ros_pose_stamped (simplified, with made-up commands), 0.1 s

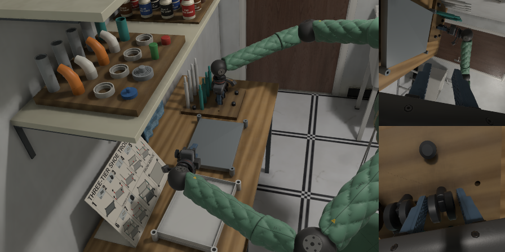R 897 -340 53, 0 0 -100, 0 100 0, 48. L 845 270 252, 5 -96 -28, 1 -28 96, 35. Base. Camera 446 1259 1298, 29 -70 -65, -95 -30 -10
right_pose: {position: {x: 0.8972, y: -0.3405, z: 0.0526}, orientation: {x: -0.002, y: 1.000, z: -0.001, w: 0.000}}
right_gripper: {position: 0.0480}
left_pose: {position: {x: 0.8454, y: 0.2700, z: 0.2518}, orientation: {x: 0.800, y: 0.019, z: 0.014, w: 0.599}}
left_gripper: {position: 0.0350}
base: {forward: 0.0000, left: 0.0000, turn_left: 0.000}

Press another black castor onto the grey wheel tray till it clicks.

right_pose: {position: {x: 0.8977, y: -0.3408, z: 0.0532}, orientation: {x: 0.001, y: 1.000, z: -0.001, w: -0.001}}
right_gripper: {position: 0.0098}
left_pose: {position: {x: 0.8458, y: 0.2700, z: 0.2515}, orientation: {x: 0.800, y: 0.019, z: 0.014, w: 0.599}}
